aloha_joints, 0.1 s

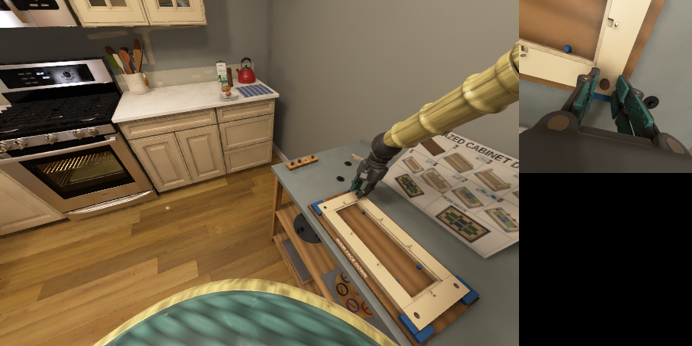R joints 138 10 8 106 -23 -34 -112, 731 -222 60, 0 0 -100, 75 66 0, 30. Torso joints 624. Base. Camera 129 26 618, 69 23 -68, 32 -95 0
[2.407, 0.173, 0.145, 1.853, -0.408, -0.602, -1.963, 0.27, 0.624, 0.000, 0.000, 0.000]

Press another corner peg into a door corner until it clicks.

[2.410, 0.159, 0.176, 1.798, -0.391, -0.664, -1.957, 0.27, 0.624, 0.000, 0.000, 0.000]
